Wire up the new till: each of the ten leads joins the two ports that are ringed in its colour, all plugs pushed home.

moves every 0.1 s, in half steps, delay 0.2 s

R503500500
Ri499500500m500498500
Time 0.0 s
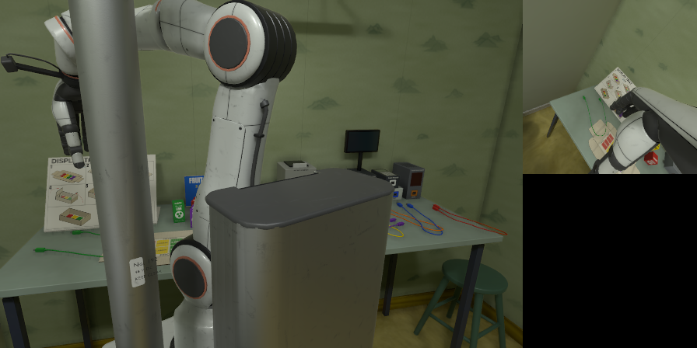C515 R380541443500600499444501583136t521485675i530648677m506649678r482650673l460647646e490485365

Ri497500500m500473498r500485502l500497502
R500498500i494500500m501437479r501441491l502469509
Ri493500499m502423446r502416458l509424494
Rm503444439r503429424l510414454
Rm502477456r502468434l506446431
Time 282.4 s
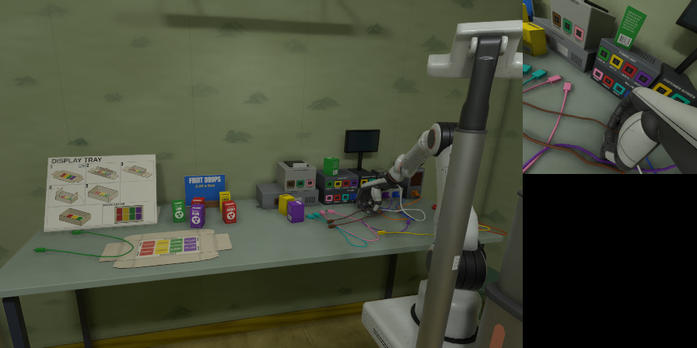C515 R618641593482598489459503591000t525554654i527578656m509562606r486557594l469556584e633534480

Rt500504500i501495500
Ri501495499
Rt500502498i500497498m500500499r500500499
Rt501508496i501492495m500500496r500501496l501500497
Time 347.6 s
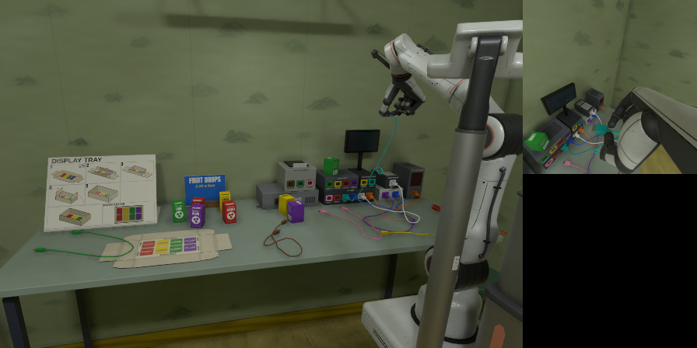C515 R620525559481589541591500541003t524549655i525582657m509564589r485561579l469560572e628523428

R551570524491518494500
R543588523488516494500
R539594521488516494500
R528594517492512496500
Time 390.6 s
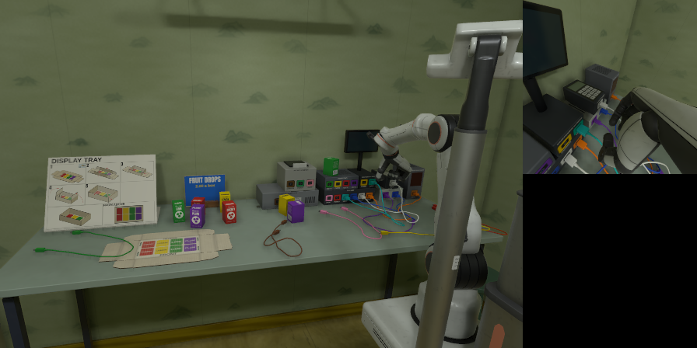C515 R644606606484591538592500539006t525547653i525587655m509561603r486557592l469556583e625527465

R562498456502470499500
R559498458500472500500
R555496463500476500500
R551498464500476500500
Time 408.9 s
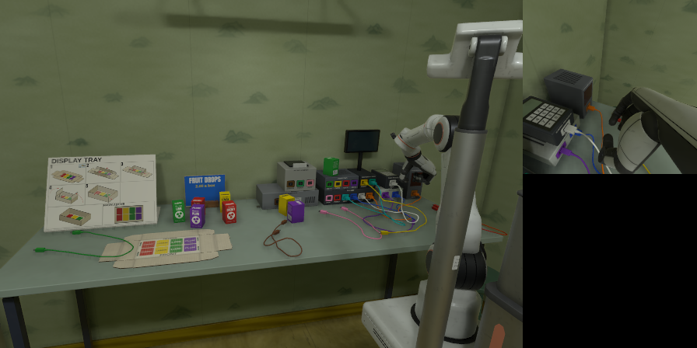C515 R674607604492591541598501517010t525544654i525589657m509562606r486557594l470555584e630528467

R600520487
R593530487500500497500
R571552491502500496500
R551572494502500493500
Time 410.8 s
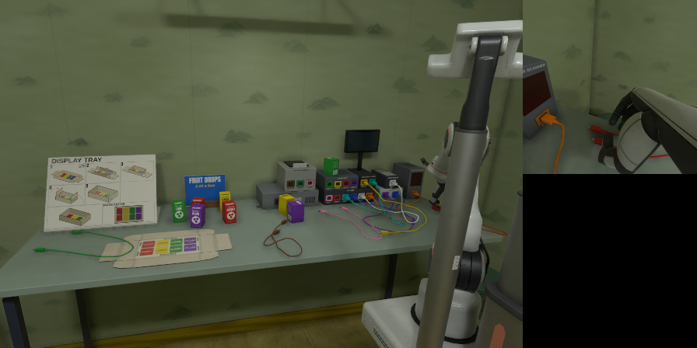C515 R709632600497591542598495518010t525544654i525589657m509562606r486557594l470555584e642533476

R500508540502494499500
R501512534502496499500
R501518527
R499522516502498499500
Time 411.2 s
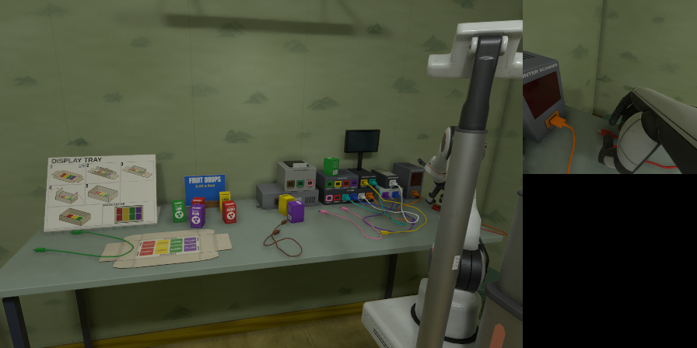C515 R709635609495591541598495522010t525544654i525589657m509562606r486557594l470555584e644537482

R500520503
R500510497
hold
hold
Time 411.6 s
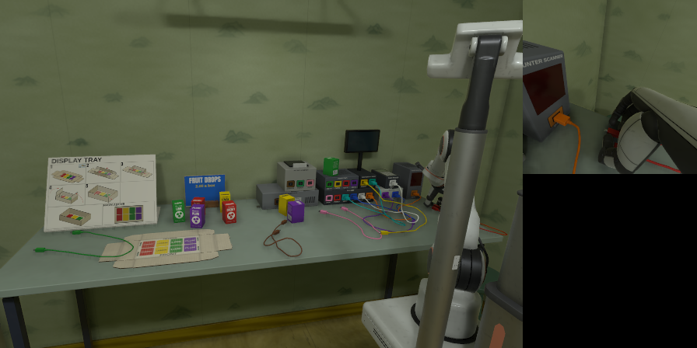C515 R709639612495591542597495523010t525544654i525589657m509562606r486557594l470555584e646540486

hold
Rt500506500i500495500
R499500498
Ri500494500
Rt500502500i501494499
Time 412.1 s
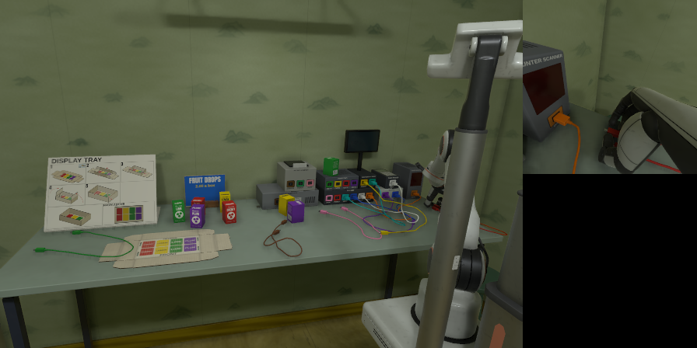C515 R709639612495591542597495523006t525547654i525587657m509562606r486557594l470555584e646540486

Rt499501500i500494499
Rt499502500i500495500
Rt500498500i499500500
Rt500500499i500498499m500500499r500501499
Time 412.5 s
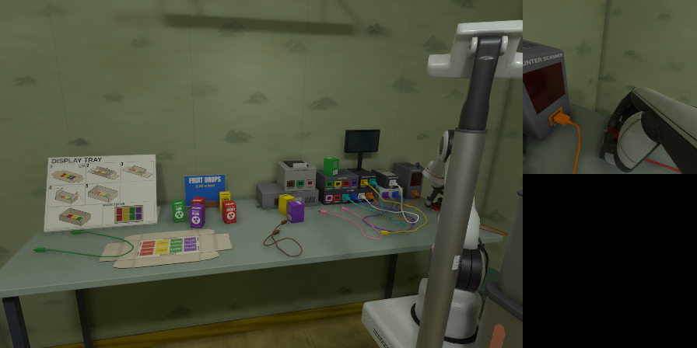C515 R709640612495591542597495523000t525550654i526581657m509562605r486557594l470555584e646540487

Rt501503498i501496497m500500495r500500496l501501497
Rt500502499i500498498l501501496
Rt500502499i500498499m500500495r500500496
Rt500502500m500500496r500500496l500501496
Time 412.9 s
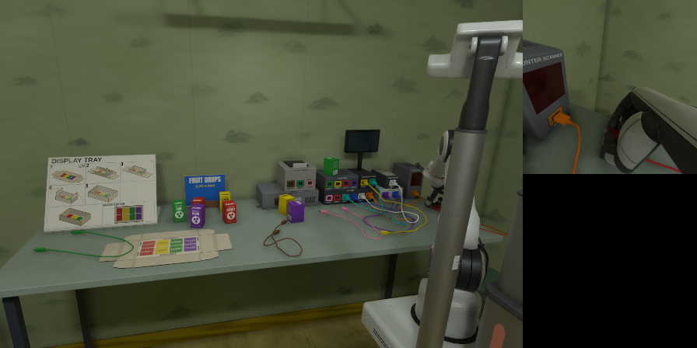C515 R709640612495591542597495523000t525550654i526579656m509562602r486557592l470556583e646540487

Rm500500496r500500496
Rm500501496r500501496l500501497
Rt500502499
R498496504r500502498
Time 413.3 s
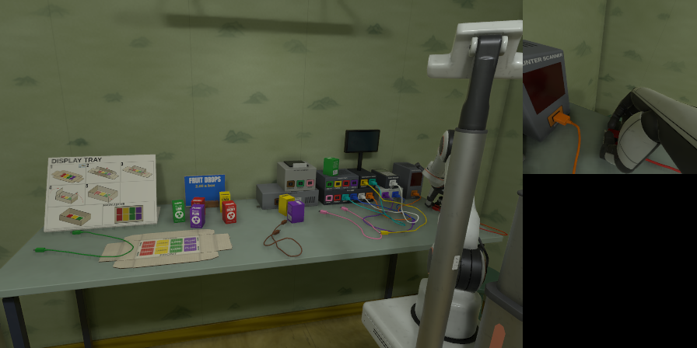C515 R709640612495591542597495523000t525551654i526580656m509562597r486557587l470557578e646540487

R496496511
R493496520
R491498524
R491498524
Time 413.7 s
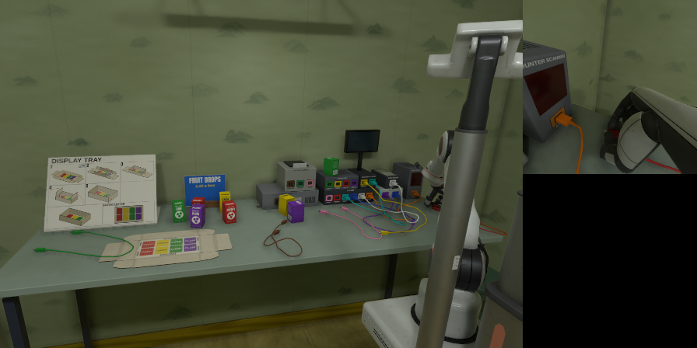C515 R709640614495591542597495523000t525551654i526580656m509563595r486559585l469557577e646541487

R493496520
R495496516
R496498508
hold
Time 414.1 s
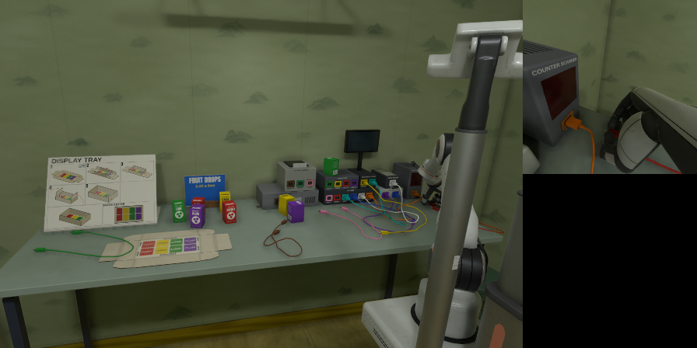C515 R707640619495591542597495523000t525551654i526580656m509563595r486559585l469557577e646544491

hold
R500502497
hold
hold
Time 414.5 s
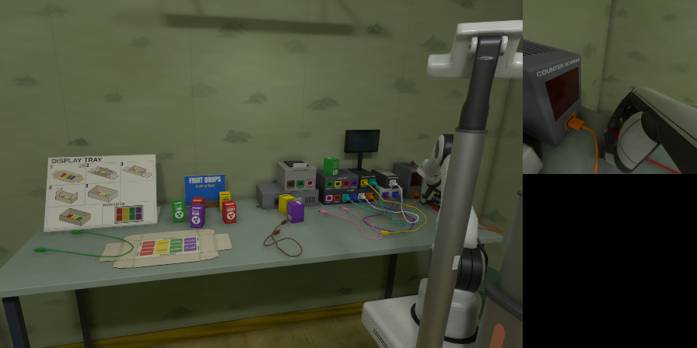C515 R707640620495591542597495523000t525551654i526580656m509563595r486559585l469557577e646544492

hold
R500502500498500501500t500501500i500499500
R502504499t499500500i500499500
R500504497t500499500i500501500
R499504496t500498500i500502500
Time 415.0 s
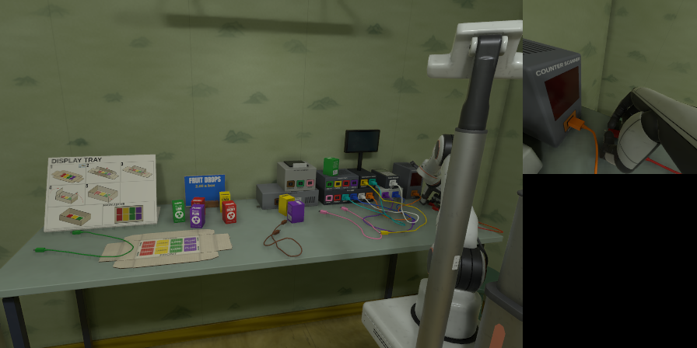C515 R707640620495591541597495523000t525551654i526580656m509563595r486559585l469557577e646545492

R502504486t500497500i499503500
R505502476t500497500i499503500
R507500472t499496500i499504500
R505502476t499496501
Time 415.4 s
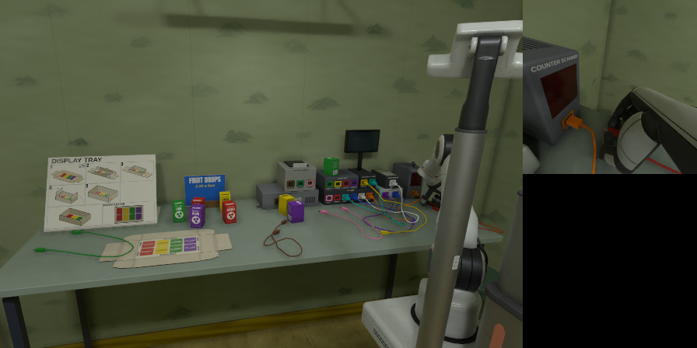C515 R708641619495591541597495523003t525548654i526582656m509563595r486559585l469557577e646544492

R503502485t499496501i500501500
R501504492
Rt498497501
hold
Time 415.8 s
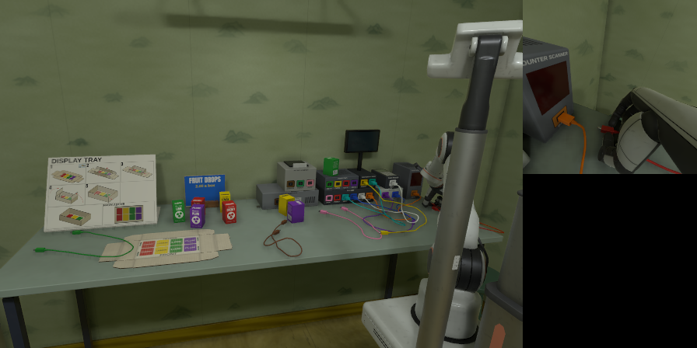C515 R709641615495591541597495523007t526546653i525585656m509563595r486559585l469557577e646542489

Rt497497502
Rt497497502
R499502498500498500500t496494502i499503500m500500502r500499502l500499502
R500498497500494500500t496494502i499504500m500498505r500500503l501498503
R502496493500490500500t496493503m500499507r500500503l501499506
R503496490500484500500m500500507r500500503l501499505
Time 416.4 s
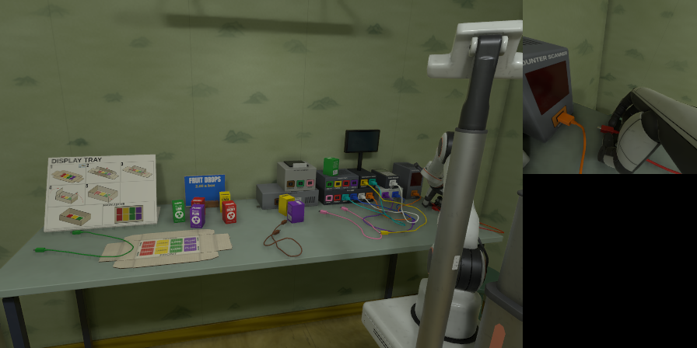C515 R709641615494591541597496523007t526546653i525585656m509563595r486559585l469557577e646542489

R503498490502480499500m500500503r500500503l500500503
R502502493m500500503r499500503l500500502
R501504494500496500500t499499501r499500503
R499506498t498500501
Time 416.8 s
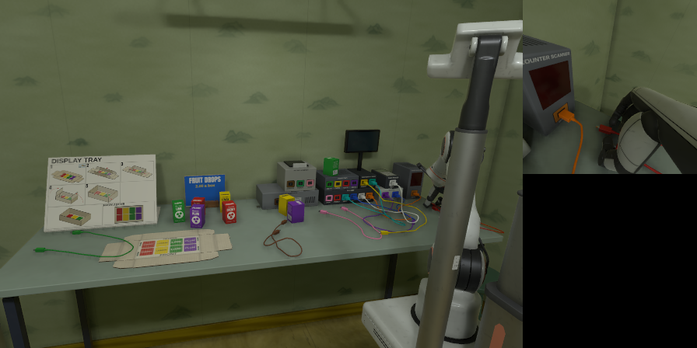C515 R709640614490591540594496533014t523540655i525589656m509562603r486558590l470555583e648541487

R499508498t498500501m500501501r500499502
Rt498501501
hold
R502508499t498501501r500500501
hold
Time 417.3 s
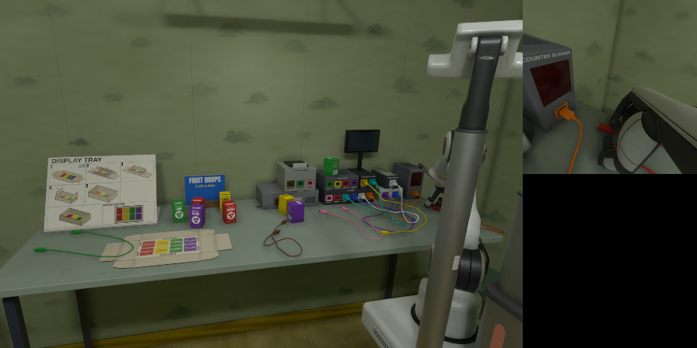C515 R709640613489591540594496535013t524541655i525589656m509562605r486557593l469556584e648541486

Rt499503500i500498500
Rt500505500i501495500
hold
Rt500504500i501495500
Ri500495500
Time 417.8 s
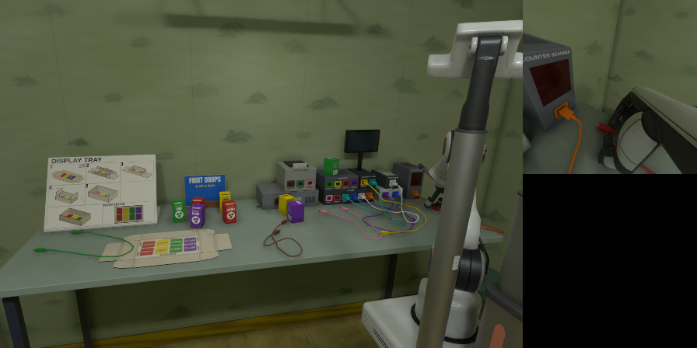C515 R709641613488591540594497535009t525544654i525586656m509562605r486557594l469556584e648541486

Ri500495500
Rt498502501i500495500
Rt499503501i501495500
Rt499504501i501495500
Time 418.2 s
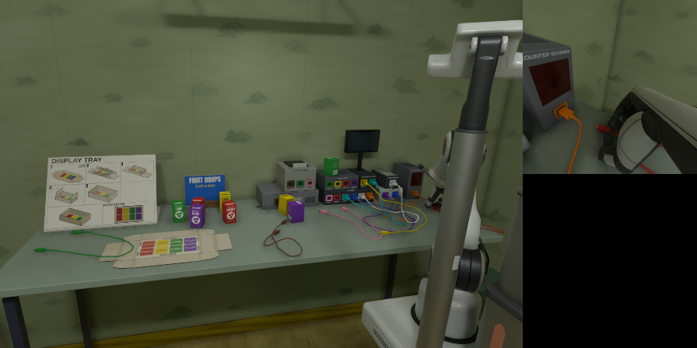C515 R709641613489591540594496535003t526547654i526581657m509562605r486557594l469556584e648541486

Rt499504499i501496498r500500499
Rt500513494i502487492m500500496r500500496l501500497
Rt501522488i504479485l501501496
Rt502524487i505478484m500500495r500500496
Rt502525488i505476485m500500495r500500496l501501496
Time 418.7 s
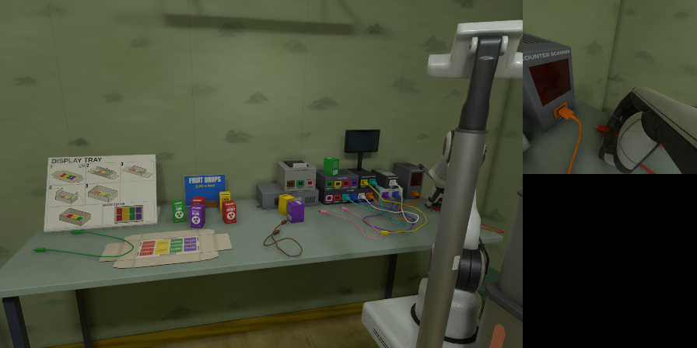C515 R709641613489591540594496535000t526549654i526578657m509562605r486557593l469556584e648541486

Rr500501496
Rm500500496r500501496l501501497
Ri505476484m500500496r500501496l500501497
hold
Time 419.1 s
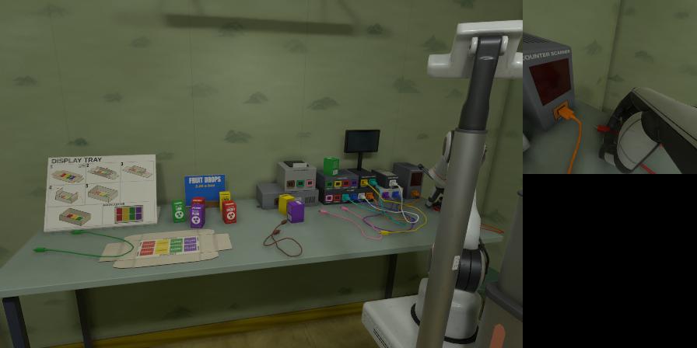C515 R709641613489591540594496535000t526550654i527578656m509562598r486557588l470557579e648541486

Rt503525487m500500496r500501496l500501497
Rm500500496l500501497
hold
R499500498m500501497r499502498l500501498
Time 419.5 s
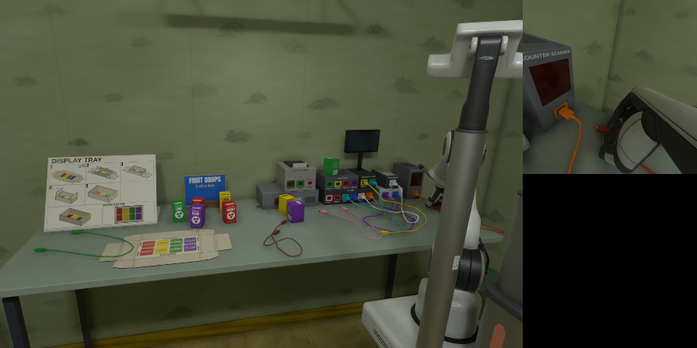C515 R709641613489591540594496535000t526550654i526578657m510562593r486558583l469558575e648541486

R498480497
R496452491500498500500
R487420480500496503500t503523489i505478486m500501500r500501499
R479408466498496507500t502520490i504480488m500501500r500501499
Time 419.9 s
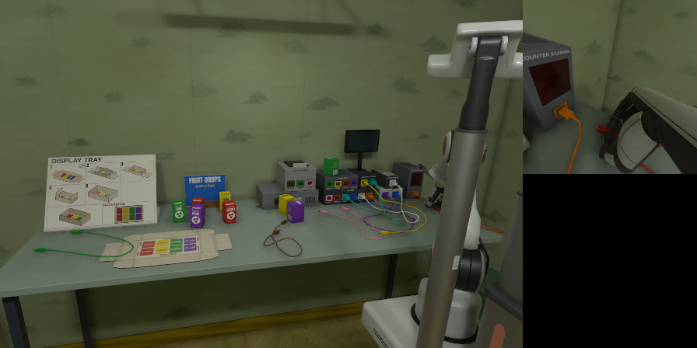C515 R709640613489591540594496535000t525550654i526578657m510563589r486560580l469560572e648540486

R463412461498492507500t502518491i504483489
R446422456498490504500t502520490i504480487
R430436455498488504500t503523488i505478485
R419448456500486503500t503525487i505476484
